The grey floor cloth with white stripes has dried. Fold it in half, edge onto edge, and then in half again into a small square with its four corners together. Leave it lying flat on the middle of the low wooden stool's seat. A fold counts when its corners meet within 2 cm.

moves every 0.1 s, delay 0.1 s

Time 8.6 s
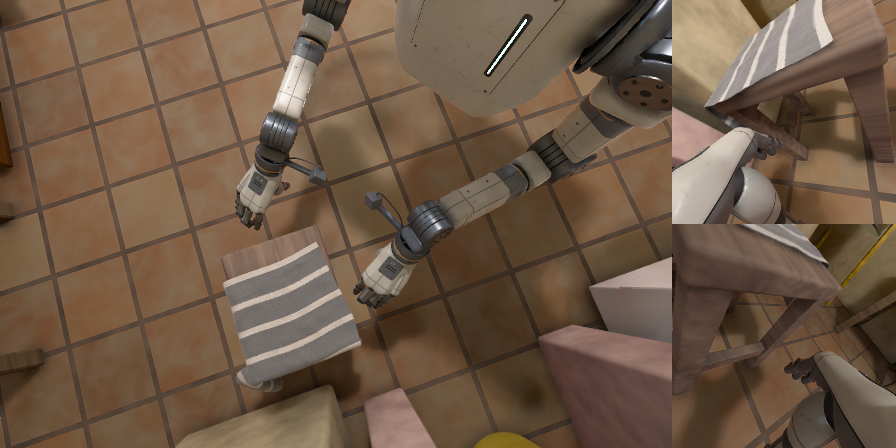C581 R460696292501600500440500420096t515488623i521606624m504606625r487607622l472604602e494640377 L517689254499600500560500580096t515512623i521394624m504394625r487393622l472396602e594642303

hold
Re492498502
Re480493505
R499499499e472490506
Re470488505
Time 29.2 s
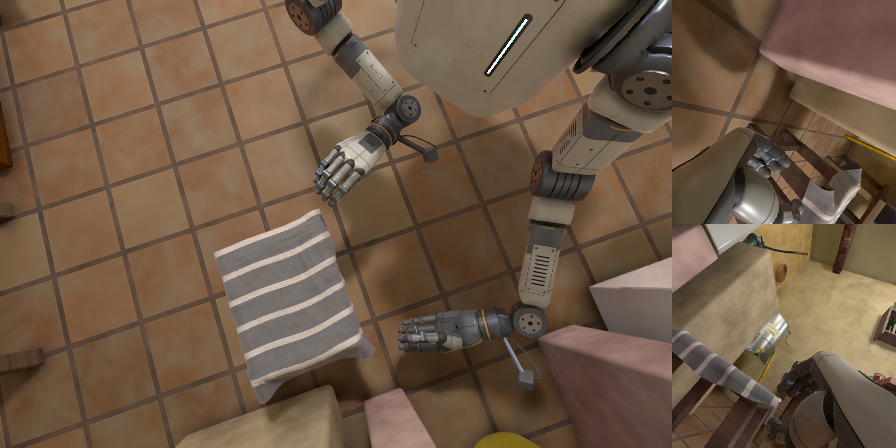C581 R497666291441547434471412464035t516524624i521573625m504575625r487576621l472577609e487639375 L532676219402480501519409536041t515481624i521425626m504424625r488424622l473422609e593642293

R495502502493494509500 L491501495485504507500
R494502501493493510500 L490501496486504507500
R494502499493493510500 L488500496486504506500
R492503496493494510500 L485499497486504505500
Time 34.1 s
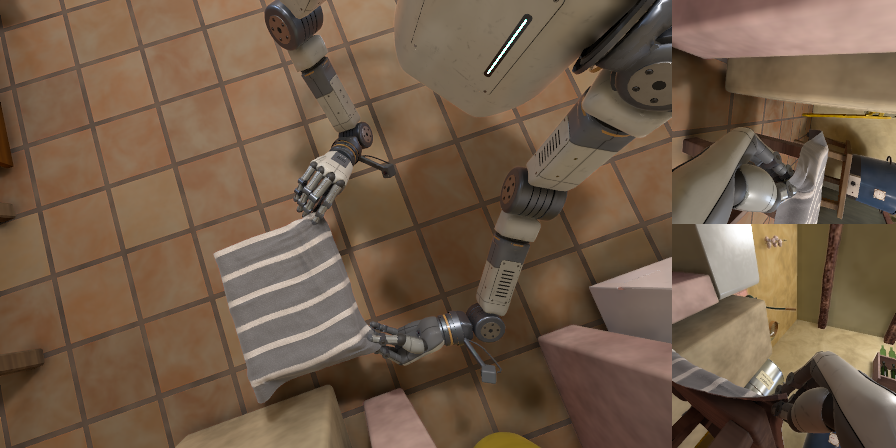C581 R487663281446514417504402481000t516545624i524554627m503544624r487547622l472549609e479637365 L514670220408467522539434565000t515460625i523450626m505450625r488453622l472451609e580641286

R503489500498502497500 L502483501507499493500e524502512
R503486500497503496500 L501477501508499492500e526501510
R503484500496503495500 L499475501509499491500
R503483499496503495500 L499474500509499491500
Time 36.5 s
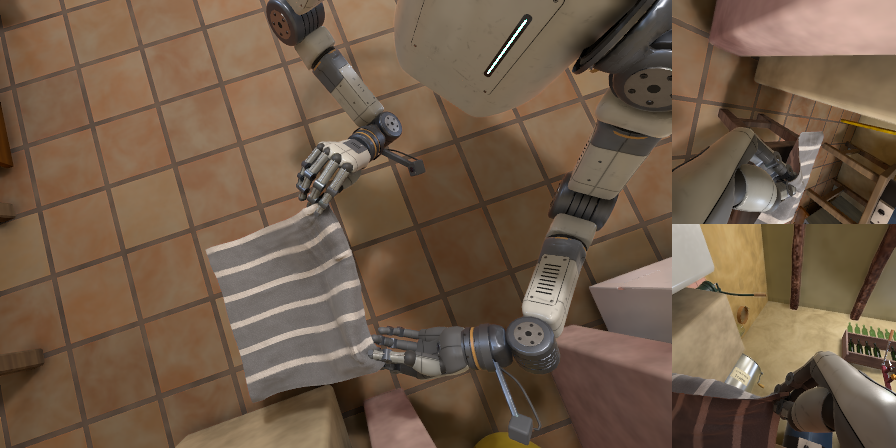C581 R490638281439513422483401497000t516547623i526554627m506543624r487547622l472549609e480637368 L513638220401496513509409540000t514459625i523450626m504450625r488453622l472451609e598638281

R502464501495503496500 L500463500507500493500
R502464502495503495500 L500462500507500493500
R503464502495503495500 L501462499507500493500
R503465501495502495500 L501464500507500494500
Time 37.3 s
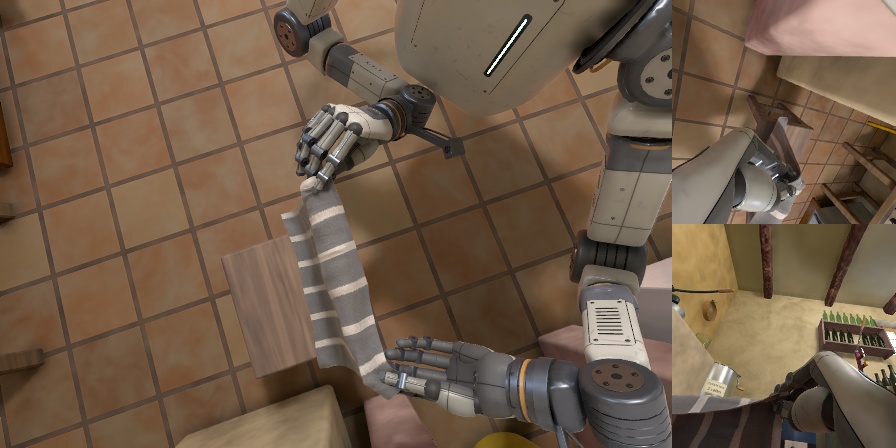C581 R492605282434511426469406514000t516547623i526554627m506543624r487547622l472549609e483639360 L514604221402515514488403520000t514459625i523450626m504450625r488453622l472451609e593619253

R504474501496502497500e507502482 L504473500505500495500e505470479
R504481500497501497500e508502488 L503481500504500497500e506476486
R502490500 L501490500502501498500e504487493
hold
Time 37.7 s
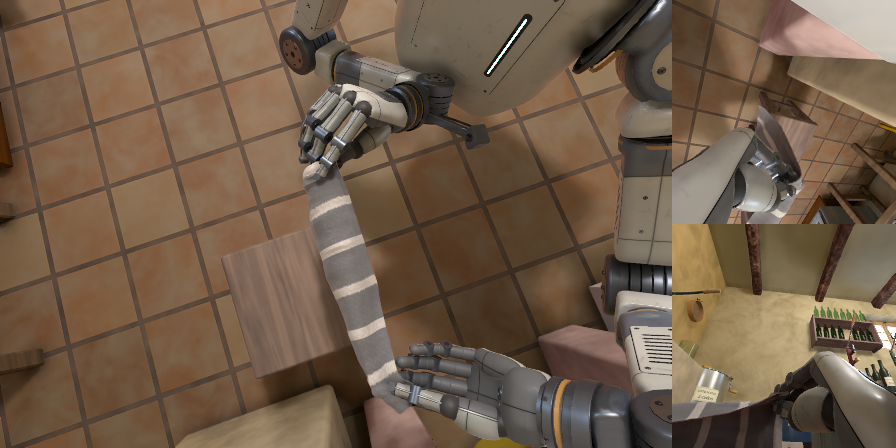C581 R494596283433511427465408518000t516547623i526554627m506543624r487547622l472549609e485640354 L515596221403520515482403514000t514459625i523450626m504450625r488453622l472451609e594610247

L500500500
hold
hold
hold
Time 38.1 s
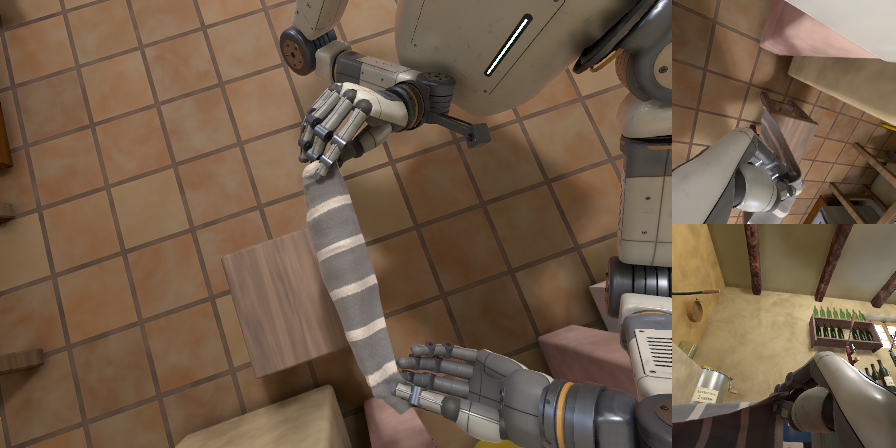C581 R494596283433511427465408518000t516547623i526554627m506543624r487547622l472549609e485640354 L515596221403520516482403515000t514459625i523450626m504450625r488453622l472451609e595609247

hold
hold
hold
hold
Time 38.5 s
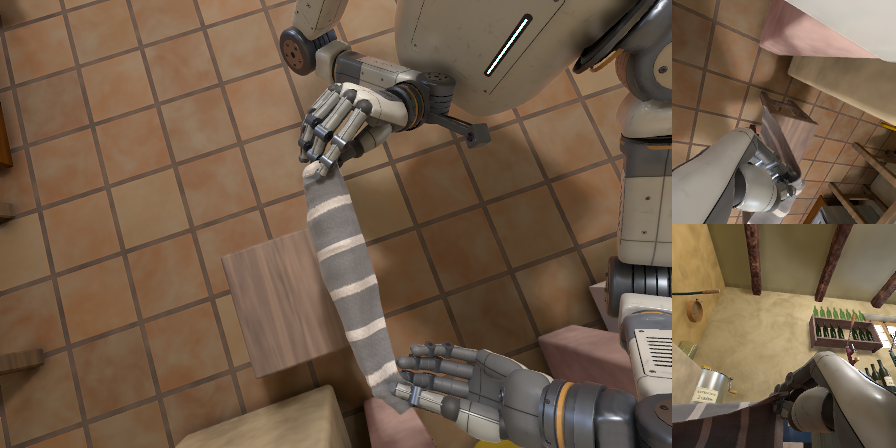C581 R494596283433511427466408518000t516547623i526554627m506543624r487547622l472549609e485640354 L515596221403520516482403515000t514459625i523450626m504450625r488453622l472451609e595609247

hold
hold
hold
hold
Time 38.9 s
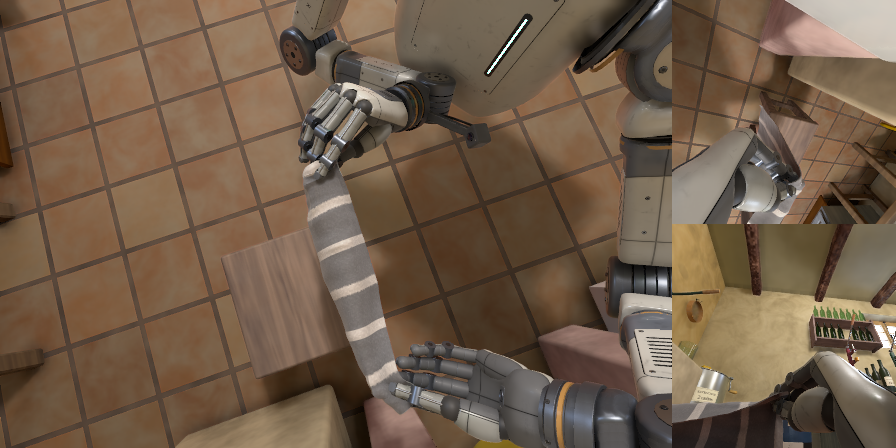C581 R494596283433511427466408518000t516547623i526554627m506543624r487547622l472549609e485640354 L515596221403520516482403515000t514459625i523450626m504450625r488453622l472451609e595609247

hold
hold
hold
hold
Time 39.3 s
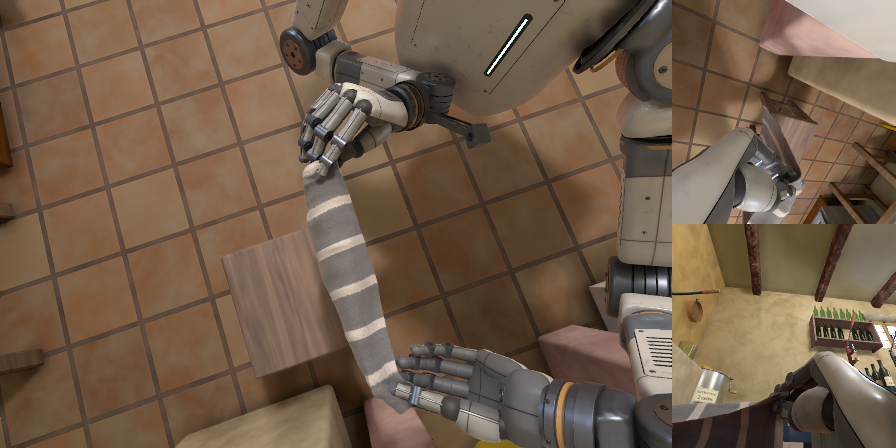C581 R494596283433511427466408518000t516547623i526554627m506543624r487547622l472549609e485640354 L515596221403520516482403515000t514459625i523450626m504450625r488453622l472451609e595609247

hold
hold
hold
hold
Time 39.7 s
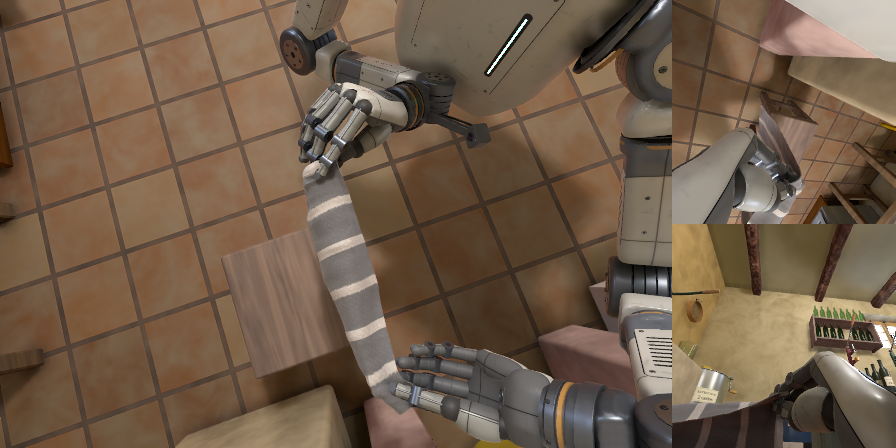C581 R494596283433511427466408518000t516547623i526554627m506543624r487547622l472549609e485640354 L515596221403520516482403515000t514459625i523450626m504450625r488453622l472451609e595609247

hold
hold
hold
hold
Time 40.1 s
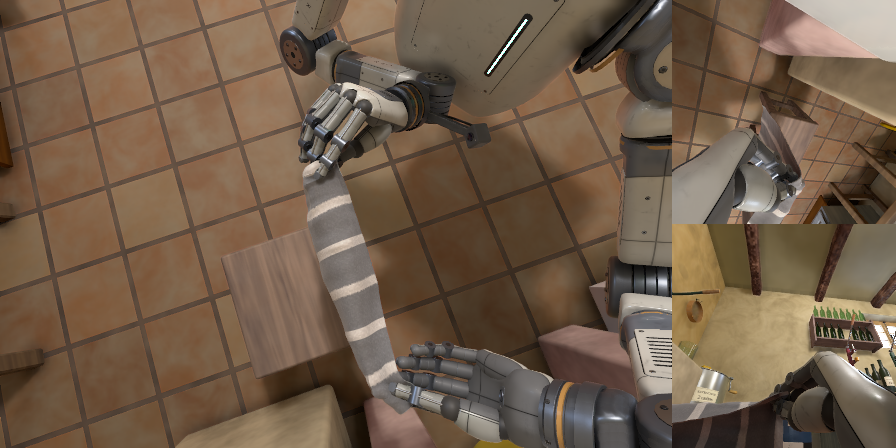C581 R494596283433511427466408518000t516547623i526554627m506543624r487547622l472549609e485640354 L515596221403520516482403515000t514459625i523450626m504450625r488453622l472451609e595609247

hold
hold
R494501498501500500500 L494501498500499500500e501497498
R487503496502499500500 L487503496e500494496
R480504494502499499500 L480506494500499500500e490495495
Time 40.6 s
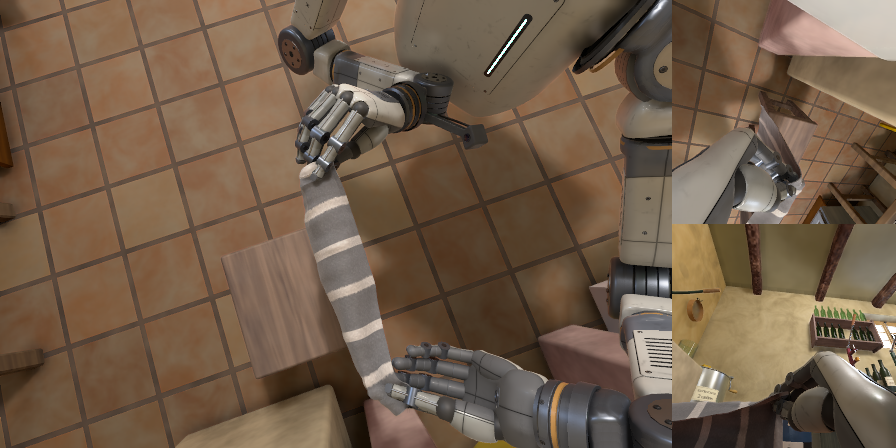C581 R492597282433511427465408517000t516547623i526554627m506543624r487547622l472549609e485640354 L514596220403520515482403515000t514459625i523450626m504450625r488453622l472451609e595609246

R475506492503498499500 L475507492500499500500e482499496
R471508491504498499500 L471509491500498500500
R470509491504498499500 L470510490
R470510490504498499500 L471511490500498499500
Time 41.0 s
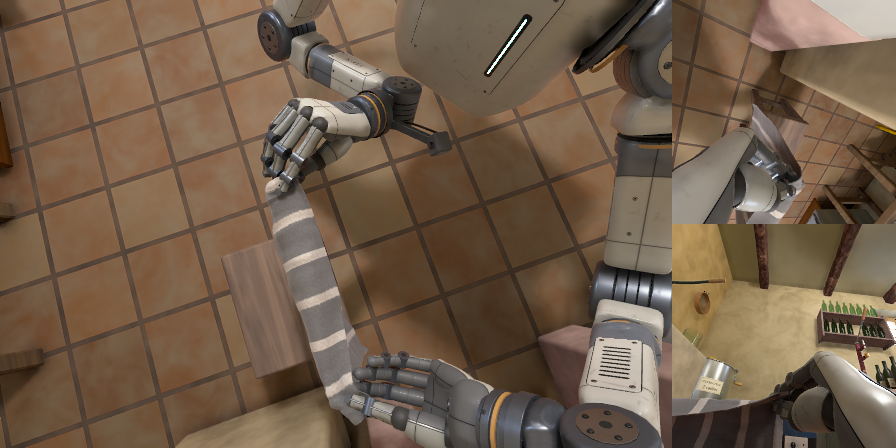C581 R481600278435516425464408512000t516547623i526554627m506543624r487547622l472549609e476636358 L502600217403520513482403514000t514459625i523450626m504450625r488453622l472451609e588608245

R470511490504498498500 L471512490500498499500
R471512491505497498500t503527486 L472514490500498499500
R473514491505497499500 L473515491500498499500e477503503
R475516492505497499500 L476517492499497500500
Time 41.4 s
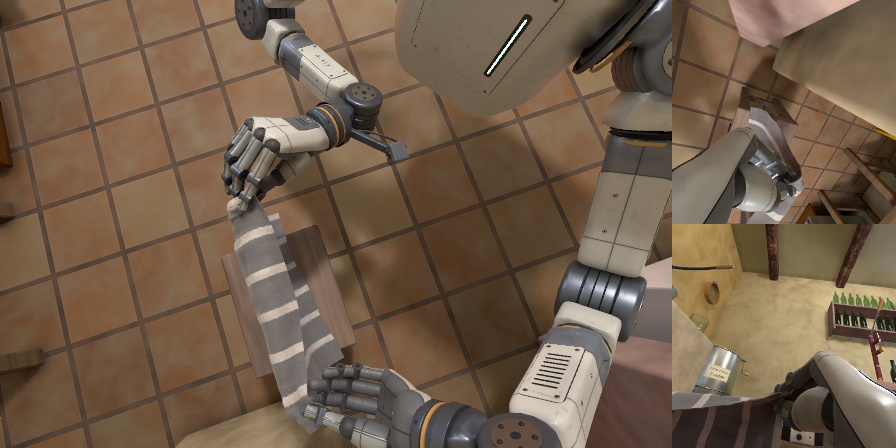C581 R468605274439522424461408504000t516547623i526554627m506543624r487547622l472549609e467631363 L490605212403522511480403514000t514459625i523450626m504450625r488453622l472451609e578607244

R477519493505497498500 L478519493499497500500
R479521494506497498500e488488509 L481523493500497499500
R482524495506498498500e490489507 L482525494
R483526495506498498500 L484527495500498499500
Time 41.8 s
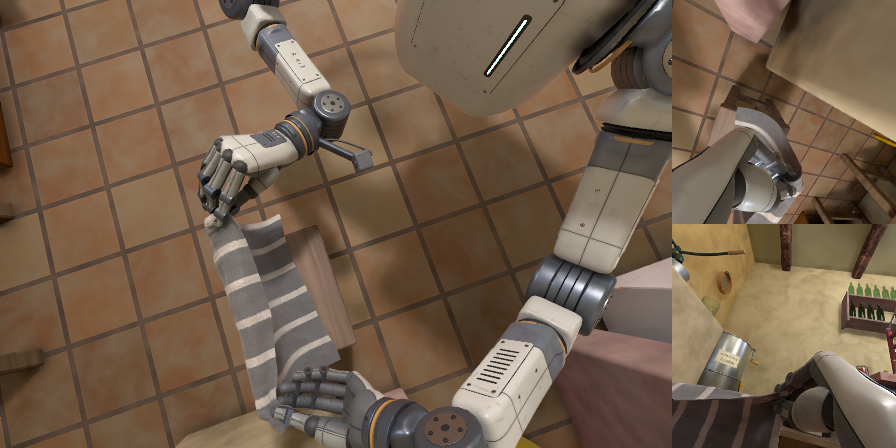C581 R457616271443531424459409494000t516548623i526554627m506544624r487547622l472549609e460624368 L479616209403523507479403513000t514459625i523450626m504450625r488453622l472451609e569609246

R485527496505497498500 L486528495500497499500
R489523497504497499500 L490523496
R493517498503498499500 L493517498
R497508499 L497509499500499500500
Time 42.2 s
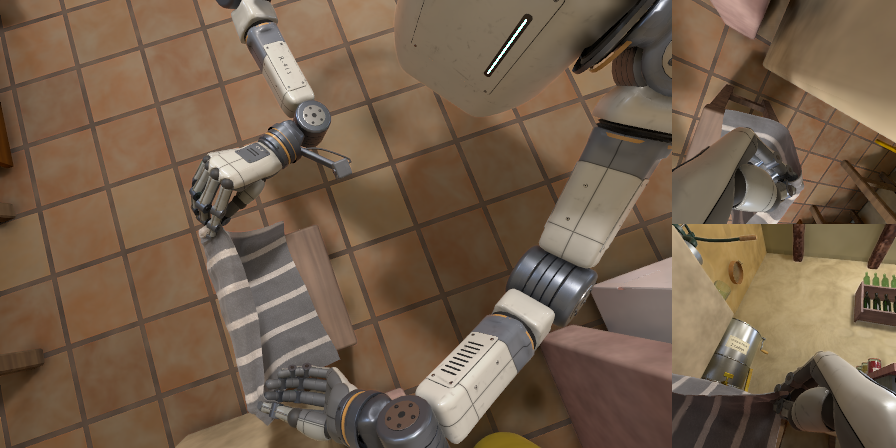C581 R453625269447536424457410487000t516548623i526554627m506544624r487547622l472549609e459622371 L474625207403523505478403513000t514459625i523450626m504450625r488453622l472451609e566611248

R499502500501500500500
hold
hold
hold
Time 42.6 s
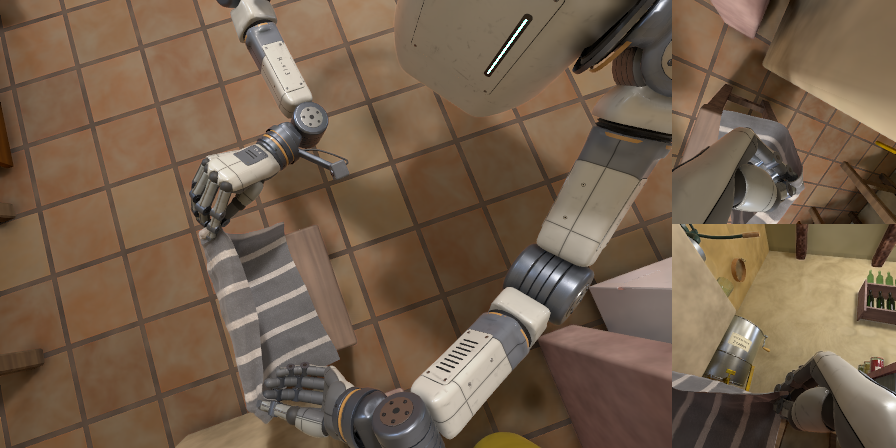C581 R452626269447538424457411486000t516548623i526554627m506544624r487547622l472549609e459622371 L474627207403523504477403513000t514459625i523450626m504450625r488453622l472451609e565612249

hold
hold
hold
hold
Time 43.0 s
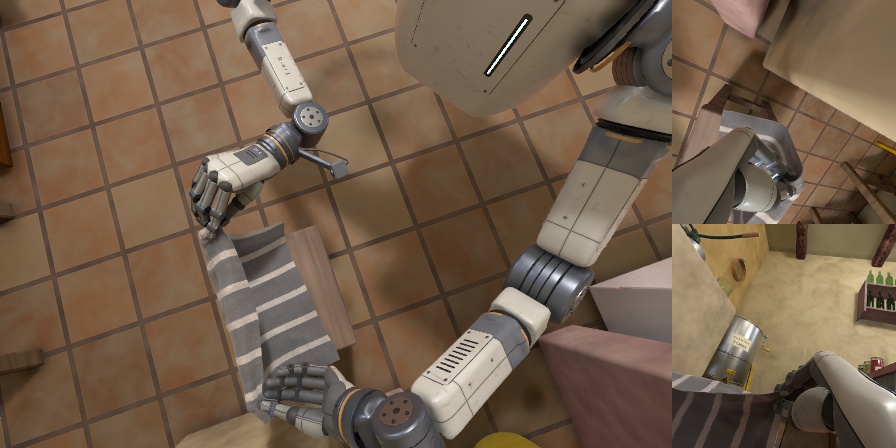C581 R452626269447538424457411486000t516548623i526554627m506544624r487547622l472549609e459622371 L474626207403523504477403513000t514459625i523450626m504450625r488453622l472451609e565612249

R504496501499501500500 L505494501
R508492503498501500500 L511488504
R513486505497502500500 L516482506500501500500
R518482506497503501500 L520477508
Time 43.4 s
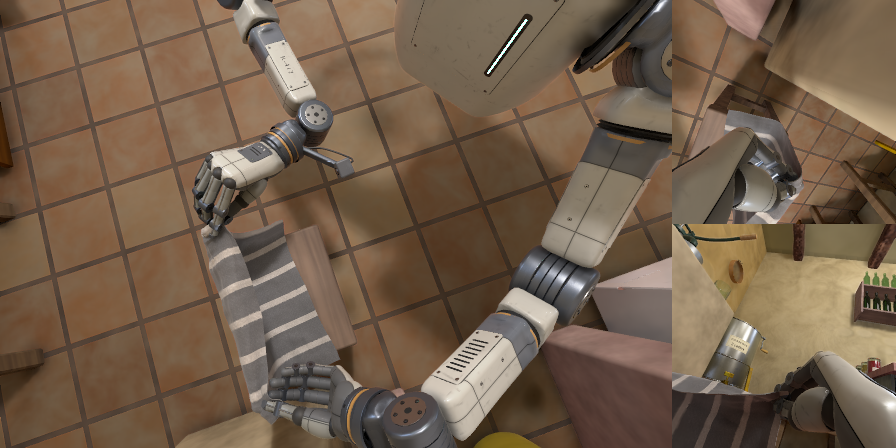C581 R454624270446536424457410488000t516548623i526554627m506544624r487547622l472549609e460623371 L477623208403523504477403513000t514459625i523450626m504450625r488453622l472451609e567612248

R520479507497503501500 L523473509500501500500
R521478508496503501500 L524473509500502500500
R523476509496503501500e509509490 L524471509
R524475509496503501500e510510488 L524470510500502501500
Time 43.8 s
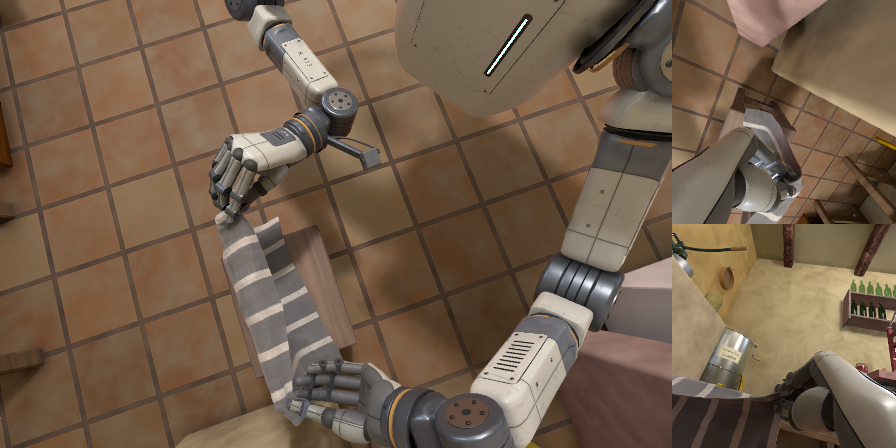C581 R463614273442531425458409495000t516548623i526554627m506544624r487547622l472549609e463627369 L487611212403523506478404514000t514459625i523450626m504450625r488453622l472451609e574611247

R523476509496503500500e512511487 L524471510500502501500
R523478509497503500500 L523474509500502500500
R523482509497502501500 L520479508
R522488508498502501500 L518486507
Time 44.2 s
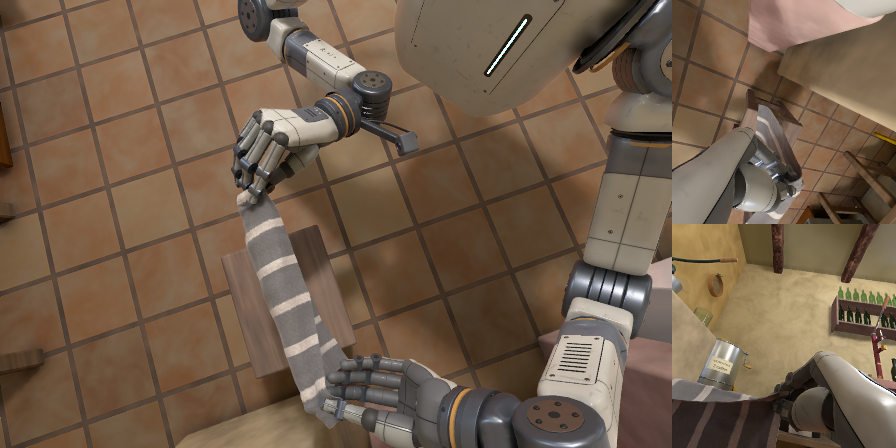C581 R474604277439527426458409501000t516548623i526554627m506544624r487547622l472549609e468631363 L498599216403523508478403514000t514459625i523450626m504450625r488453622l472451609e581608244

R520493507498501500500 L516490506501501501500
R519495506498501500500 L514493505
R517497506 L512496504
R516498505 L510497504
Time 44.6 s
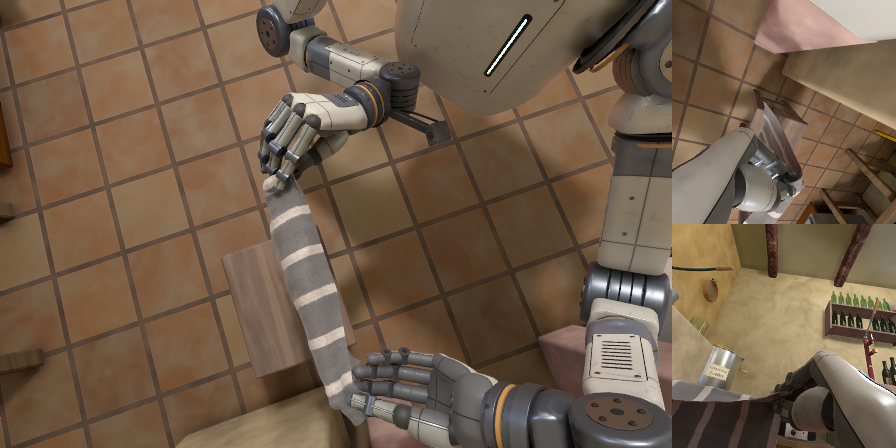C581 R482600281437525426459409505000t516548623i526554627m506544624r487547622l472549609e476636360 L505595219403522509479403514000t514459625i523450626m504450625r488453622l472451609e585607244

R512499504 L507498502
R508500502 L504499501
R503500501
R501500500
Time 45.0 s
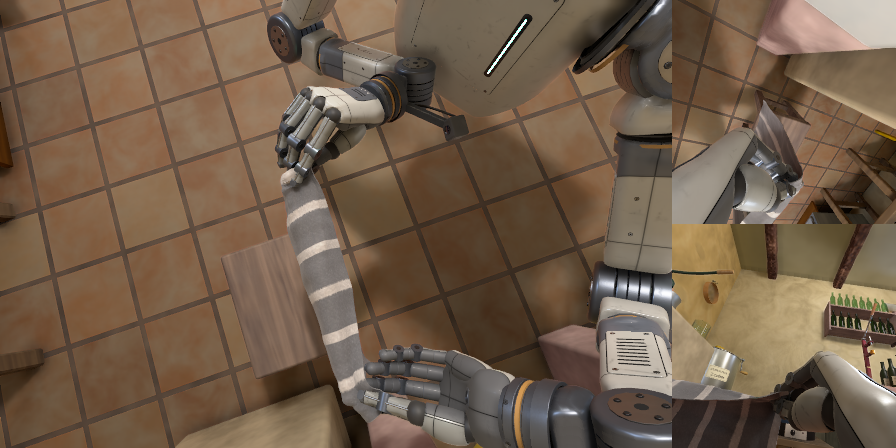C581 R487600282437525426459409505000t516548623i526554627m506544624r487547622l472549609e480638359 L507595220403522510479403514000t514459625i523450626m504450625r488453622l472451609e588608244

L500500500
hold
hold
hold
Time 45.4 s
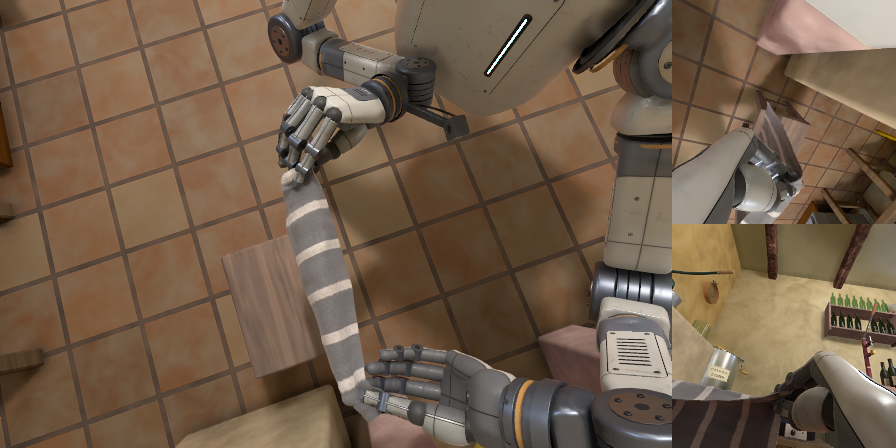C581 R487600282437525426459409505000t516548623i526554627m506544624r487547622l472549609e480638359 L507595220403522510479403514000t514459625i523450626m504450625r488453622l472451609e588608244

hold
hold
hold
hold
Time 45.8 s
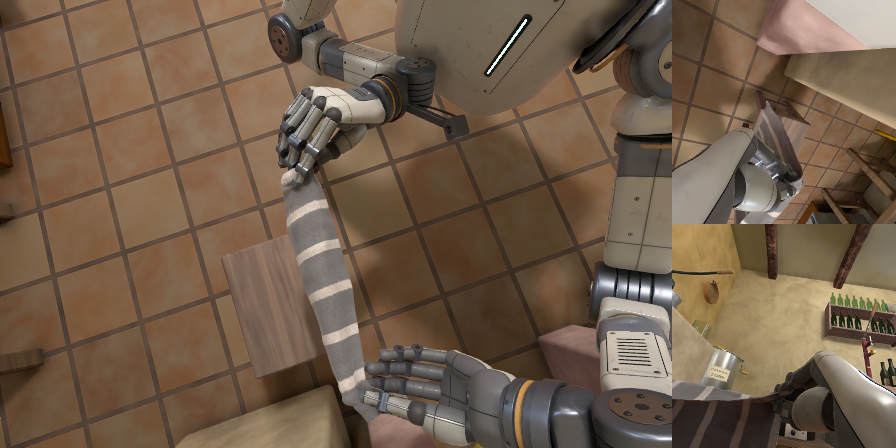C581 R487600282437525426459409505000t516548623i526554627m506544624r487547622l472549609e480638359 L507595220403522510479403514000t514459625i523450626m504450625r488453622l472451609e588608244

hold
hold
hold
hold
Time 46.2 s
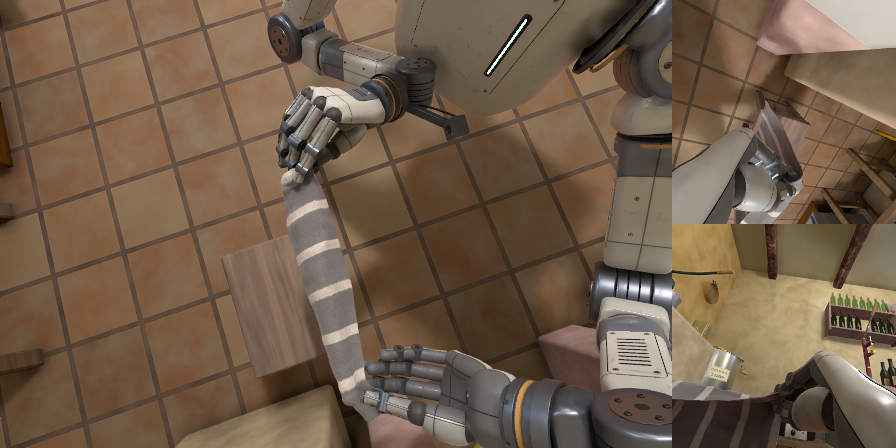C581 R487600282437525426459409505000t516548623i526554627m506544624r487547622l472549609e480638359 L507595220403522510479403514000t514459625i523450626m504450625r488453622l472451609e588608244

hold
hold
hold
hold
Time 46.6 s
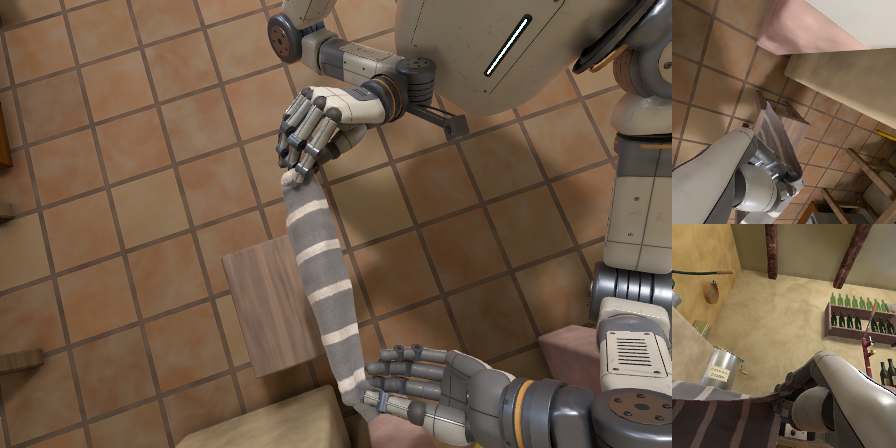C581 R487600282437525426459409505000t516548623i526554627m506544624r487547622l472549609e480638359 L507595220403522510479403514000t514459625i523450626m504450625r488453622l472451609e588608244

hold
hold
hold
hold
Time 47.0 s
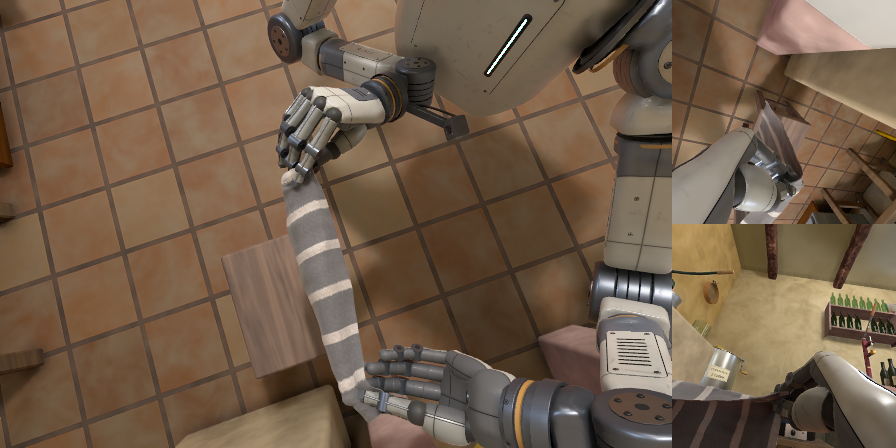C581 R487600282437525426459409505000t516548623i526554627m506544624r487547622l472549609e480638359 L507595220403522510479403514000t514459625i523450626m504450625r488453622l472451609e588608244

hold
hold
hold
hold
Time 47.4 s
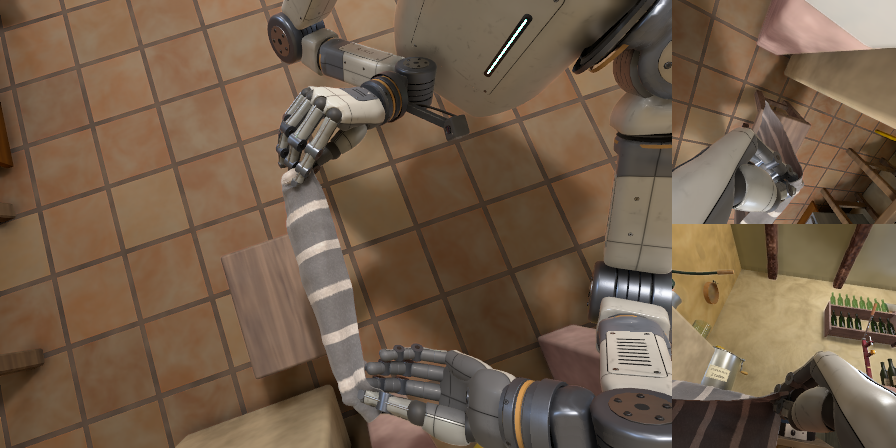C581 R487600282437525426459409505000t516548623i526554627m506544624r487547622l472549609e480638359 L507595220403522510479403514000t514459625i523450626m504450625r488453622l472451609e588608244

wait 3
R496502499 L497502499
R491505498 L492505498
R486509496501499500500 L487509496500499500500
R483511495502498500500e481490508 L483513494
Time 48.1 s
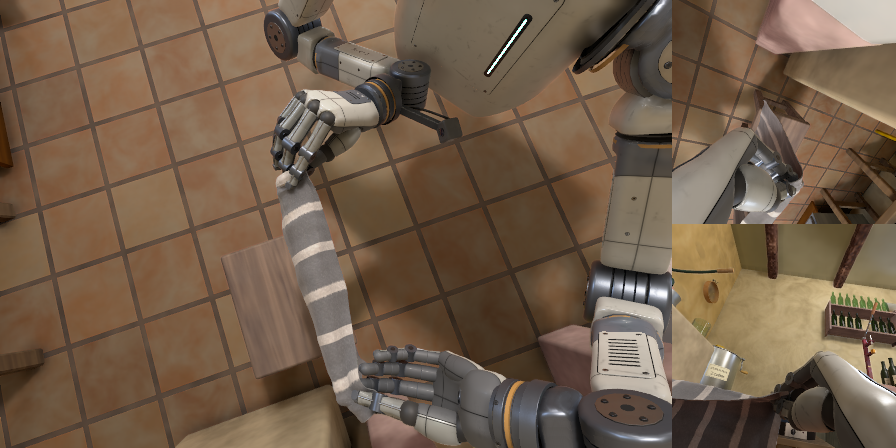C581 R484601281437525426459409504000t516548623i526554627m506544624r487547622l472549609e479637360 L505596219403522509479403514000t514459625i523450626m504450625r488453622l472451609e587608245

R480514494503498500500 L481516493499499499500
R478517493503498499500 L479518493
R478519493503498499500 L479519493500499500500
R478520493502498499500 L478521493500499500500
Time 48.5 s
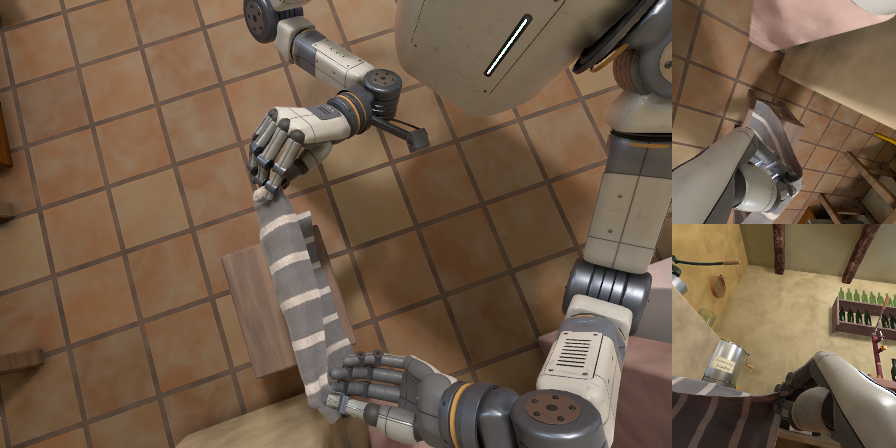C581 R475608279440528425458409499000t516548623i526554627m506544624r487547622l472549609e471633364 L496603216403523508478403514000t514459625i523450626m504450625r488453622l472451609e582609245

R478521493502498500500 L478523493500498499500
R478521493503498500500 L480522493
R478522493503498499500 L480523493
R479523493503498499500 L480524493500499500500
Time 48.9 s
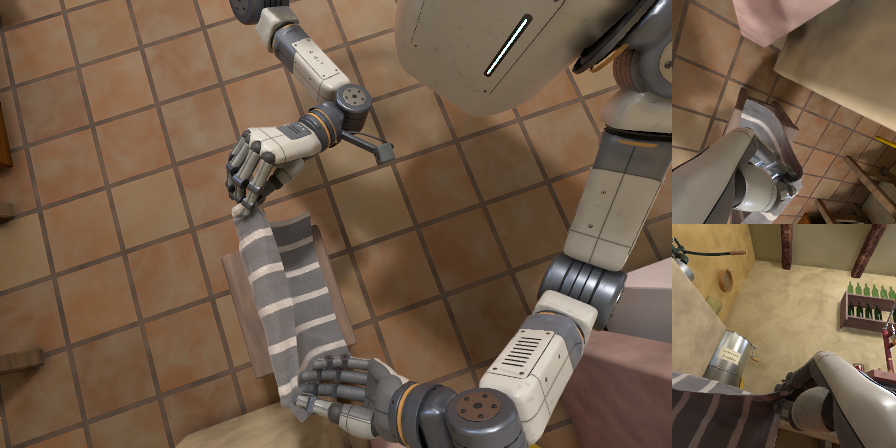C581 R466618275442531425458409495000t516548623i526554627m506544624r487547622l472549609e465628369 L487613213403523507478403514000t514459625i523450626m504450625r488453622l472451609e576612247

R480523493503498499500 L481524493
R481523493502498500500 L482523494500499499500
R481523493502498500500e493494500 L482523494
R483522494503498499500 L484522494500499500500
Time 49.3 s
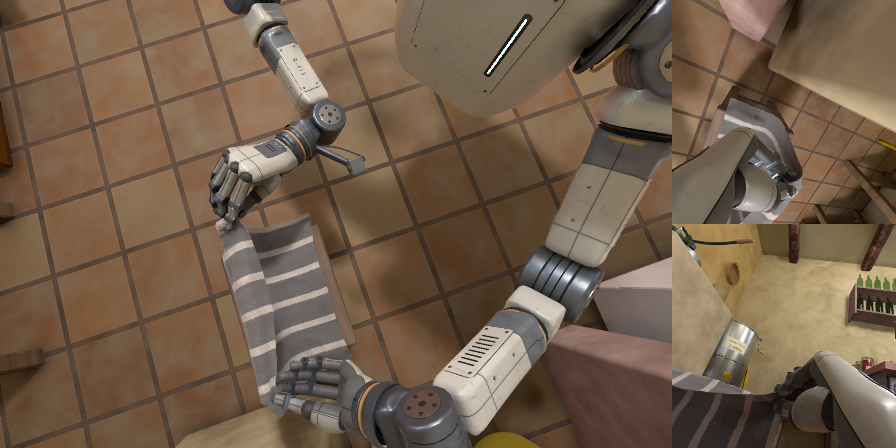C581 R457628272445534424458410490000t516548623i526554627m506544624r487547622l472549609e462625371 L478623210403524506477404513000t514459625i523450626m504450625r488453622l472451609e570613249

R486518495 L487518495500498500500
R491513497501499500500 L491513497
R495507499 L495507498
R499502500501500500500 L499502499
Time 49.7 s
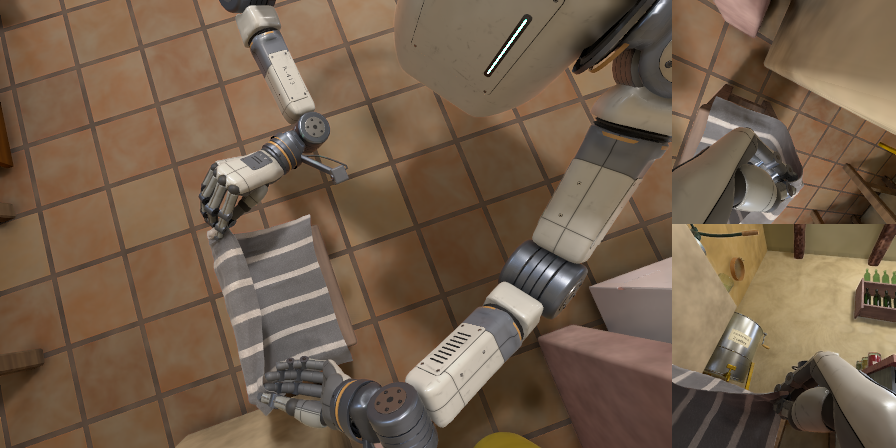C581 R452635270447536424457411487000t516548623i526554627m506544624r487547622l472549609e461624371 L473631208403524504477404513000t514459625i523450626m504450625r488453622l472451609e565614250

hold
hold
R500500500
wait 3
R503502500501499500500 L503503500501501497500
